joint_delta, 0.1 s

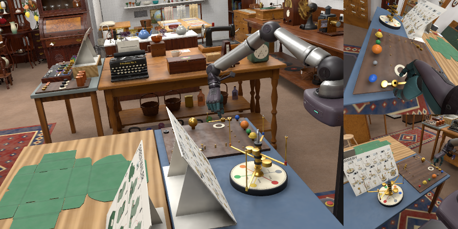R joints 57 67 30 64 5 74 -103, 494 -262 54, -21 9 -97, 40 92 0, 23, tips 15 21 124, 15 73 125, 6 43 74, -10 40 66, -21 39 60. Torso joints 668. Base. Camera 773 1422 736, -1 -93 -36, -99 5 -9

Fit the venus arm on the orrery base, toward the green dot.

R500518496505495483488501t500500500i500500500m500500499r500500500l500500500 B500500500
